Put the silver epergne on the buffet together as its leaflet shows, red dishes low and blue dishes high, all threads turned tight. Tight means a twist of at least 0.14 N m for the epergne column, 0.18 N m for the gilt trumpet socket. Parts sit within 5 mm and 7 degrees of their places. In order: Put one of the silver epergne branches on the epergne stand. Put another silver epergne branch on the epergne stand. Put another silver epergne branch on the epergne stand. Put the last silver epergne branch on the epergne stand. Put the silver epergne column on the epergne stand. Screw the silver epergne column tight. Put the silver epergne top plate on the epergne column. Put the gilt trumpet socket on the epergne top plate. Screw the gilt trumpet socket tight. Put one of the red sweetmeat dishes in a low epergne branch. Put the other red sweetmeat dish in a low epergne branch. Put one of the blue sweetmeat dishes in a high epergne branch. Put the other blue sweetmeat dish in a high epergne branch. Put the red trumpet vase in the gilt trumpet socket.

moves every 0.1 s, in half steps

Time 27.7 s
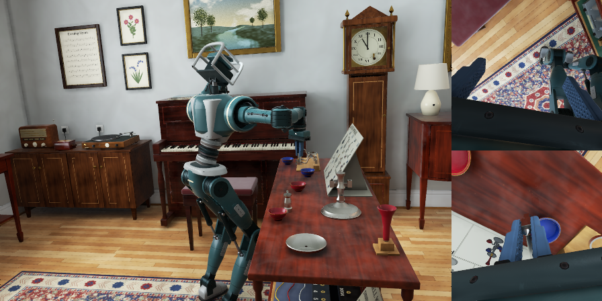C512 R587618723499600500446500584013e556559656 L489593886500600500550500413110e498495826

B498498500
B492492500
B483483501
R500500497501500498500 B475475501
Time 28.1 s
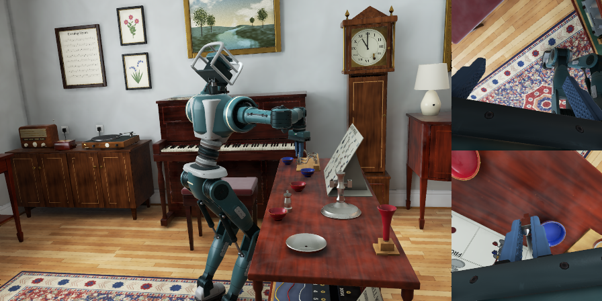C512 R585618717499600499446500584013e555559651 L488593880500600499550499413110e497495821

B471471501
B471471500
B475475500
B482482501
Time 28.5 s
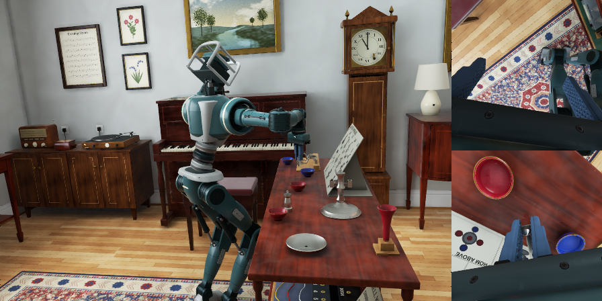C512 R582618701500600500446500584013e551559635 L484593863500600500550500413110e493495804

B491491501
hold
hold
hold
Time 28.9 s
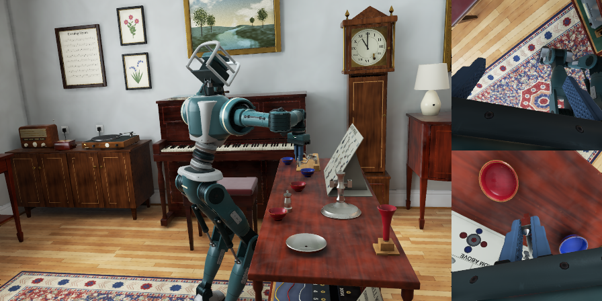C512 R582618700500600500445500584013e551559632 L484593862500600500550500413110e493495801

hold
hold
hold
R500498497500502500500
R499492482500512500500
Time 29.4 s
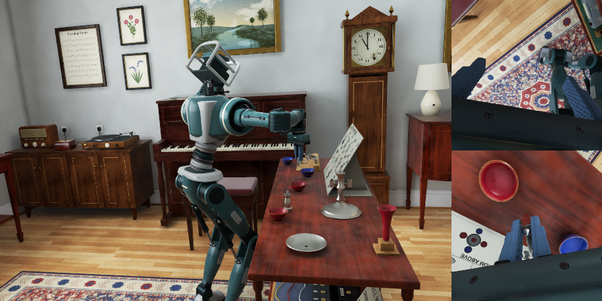C512 R581618700500600500446500584013e550559632 L484593862500600500550500413110e493495801

R497482462500524500500
R495472438500538500500
R495464422500548500500
R495460415500552500500
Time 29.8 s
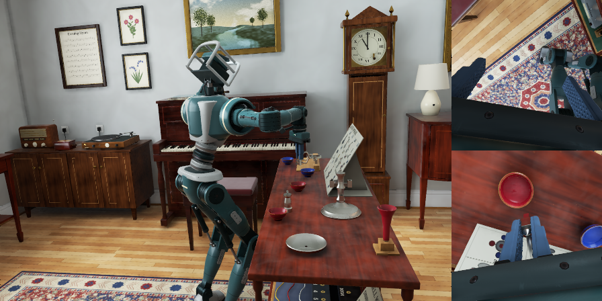C512 R580613688500600500469500595013e538557626 L484593862500600500550499413110e493495801

R494460414500552500500
R492462415500552500500e423498485
R495462415497554500500e433502488
R494462417497552500500e439500493
